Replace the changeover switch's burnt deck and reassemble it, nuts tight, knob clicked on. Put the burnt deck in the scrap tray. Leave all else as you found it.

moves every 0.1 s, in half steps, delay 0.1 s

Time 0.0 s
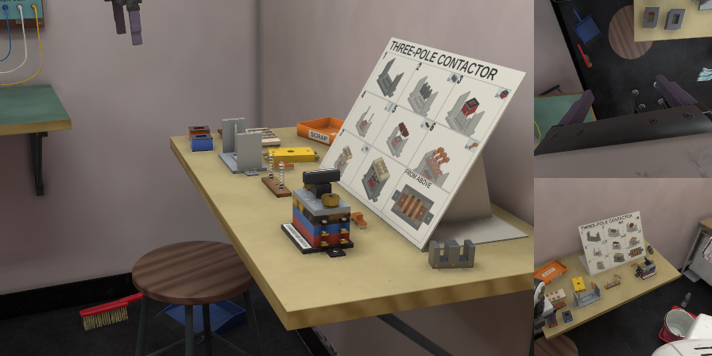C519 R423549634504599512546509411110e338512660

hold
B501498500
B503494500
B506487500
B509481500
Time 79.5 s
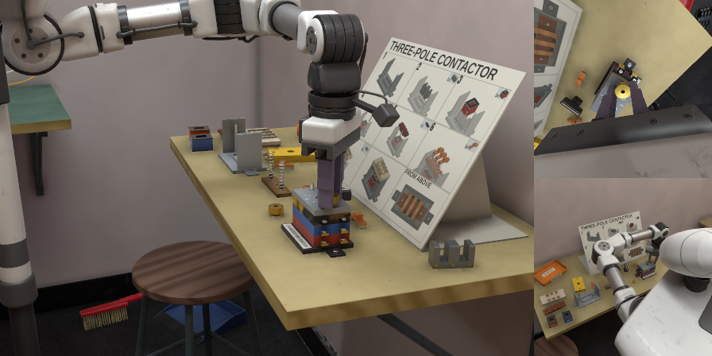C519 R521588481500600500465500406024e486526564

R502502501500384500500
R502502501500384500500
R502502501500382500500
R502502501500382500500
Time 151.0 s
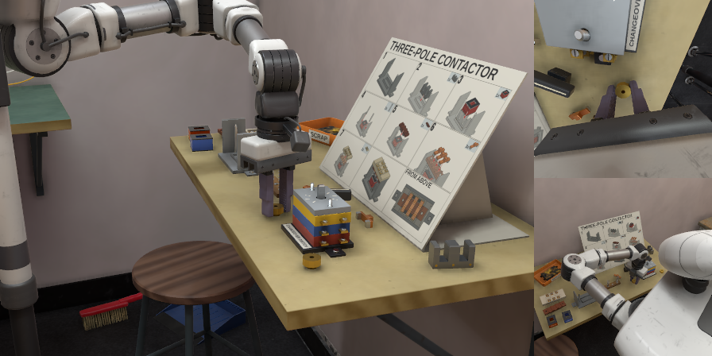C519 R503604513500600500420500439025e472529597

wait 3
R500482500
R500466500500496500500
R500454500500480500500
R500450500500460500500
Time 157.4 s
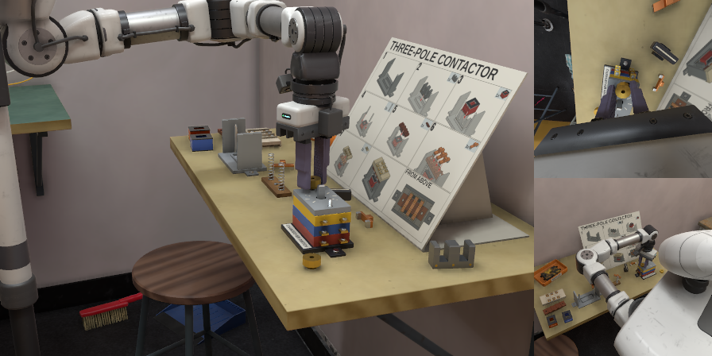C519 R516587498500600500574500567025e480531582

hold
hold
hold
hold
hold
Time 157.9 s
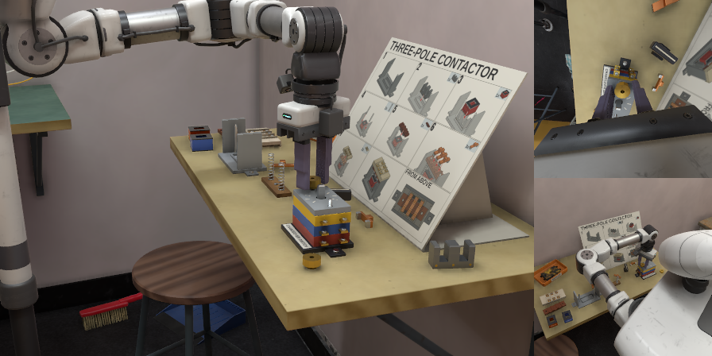C519 R516587498500600500574500567032e480531582

R500500500500454500500e499502504
R500500500500406500500
R500500500500384500500
R500500500500384500500
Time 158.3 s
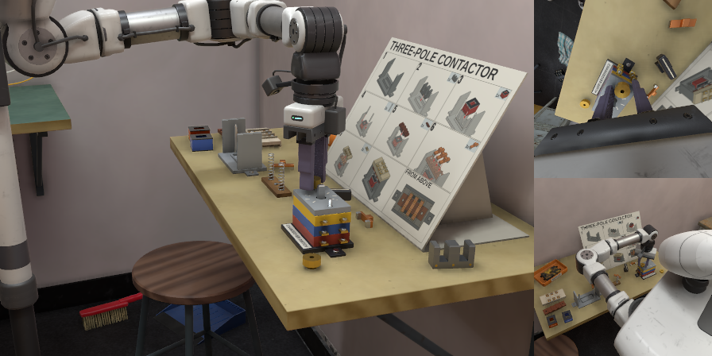C519 R516587498500600500540500592032e480531582

R500500500500384500500
R500500500500384500500e500498500
R500500500500384500500
R500500500500384500500
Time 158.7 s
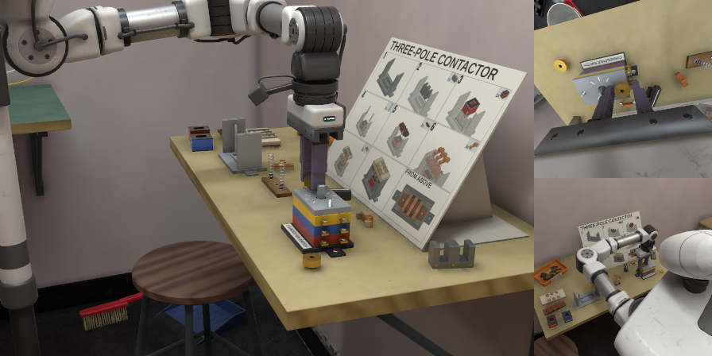C519 R516587498500600500458500591032e480530582

R500500500500384500500
R500500500500384500500
R500500500500384500500
R500500500500384500500
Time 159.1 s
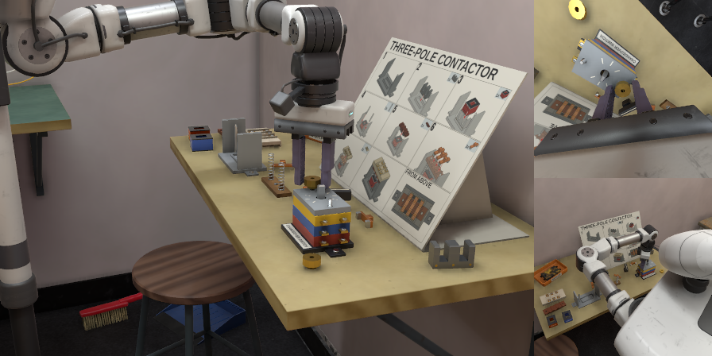C519 R516587498500600500405500530032e480528582

R500500500500384500500
R500500500500384500500
R500498500500382500500
R500498500500382500500
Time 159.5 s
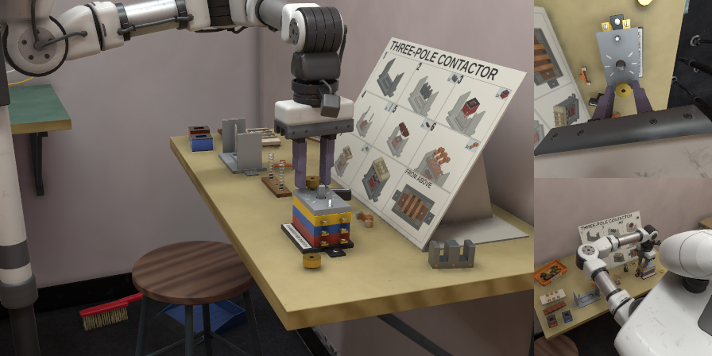C519 R516587498500600500414500450032e479525581

R500500500500384500500e498490499
R500500500500384500500
R500500500500384500500
R500500500500384500500
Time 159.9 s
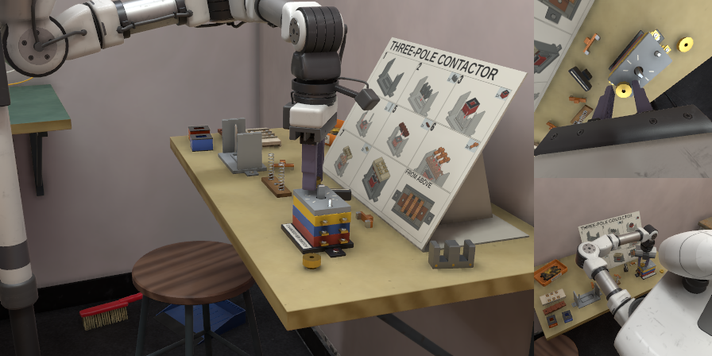C519 R516587498500600500480500402032e479522581

R500500500500384500500
R500500500500384500500
R500500500500384500500
R498500499500384500500e498484495
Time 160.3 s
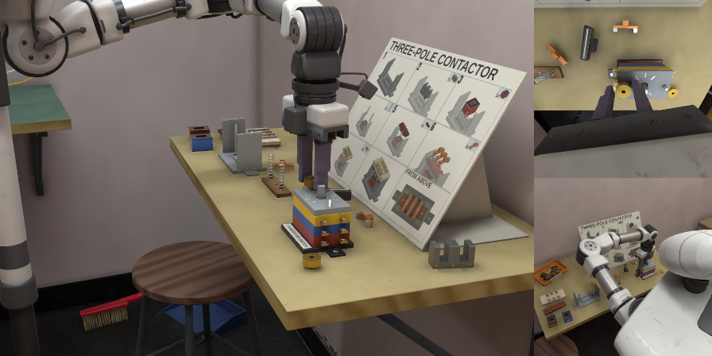C519 R516587498500600500559499419032e478517580

R498500499502384501500
R500498500502392501500
R502500501500430500500
R500500500500472500500
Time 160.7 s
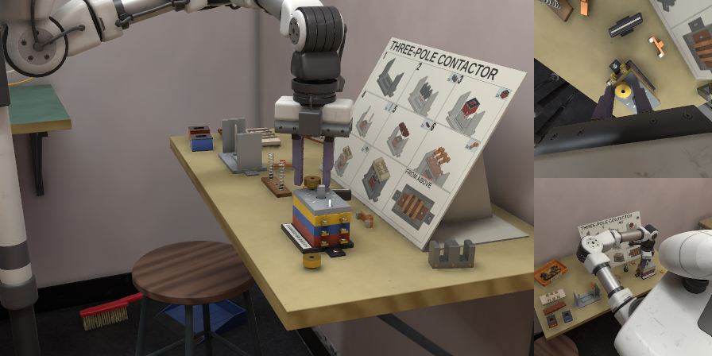C519 R516587498500600500599500485032e478513579

hold
R500500500500500500482
hold
hold
hold
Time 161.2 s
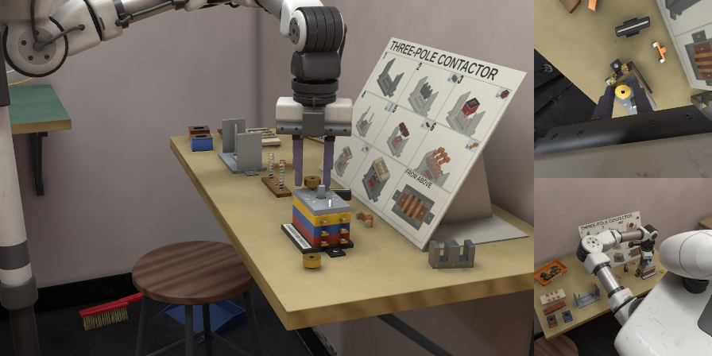C519 R516587499500600500600500490032e477513579

hold
hold
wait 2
R500500500500546500500
R500500500500594500500
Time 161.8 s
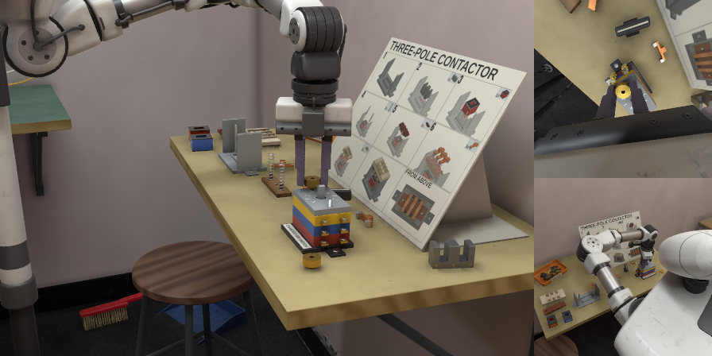C519 R516587499500600500599500488025e477513579

R500500500500616500500
R500500500500616500500
R498500499500616500500
R498500499499616502500
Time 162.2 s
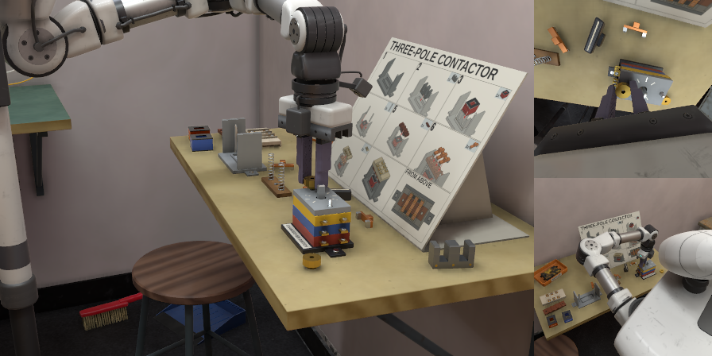C519 R516587498500600500559500419025e478517580

R497498501499616502500
R497498501500616500500
R497498501500616500500
R497498501499616502500
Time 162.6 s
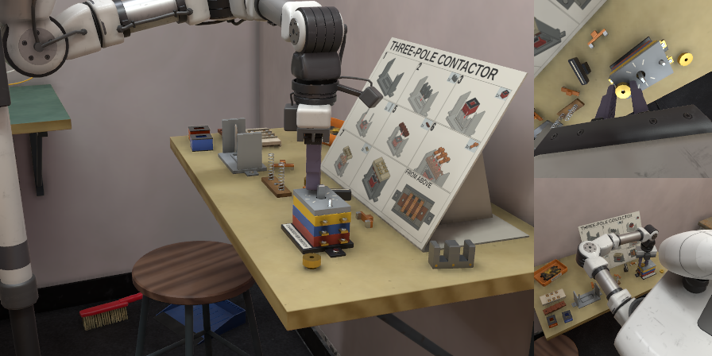C519 R517587498501600500480500402025e479520581

R497498503499616502500
R499498504500616500500
R499498504500616500500
R499498504499616502500
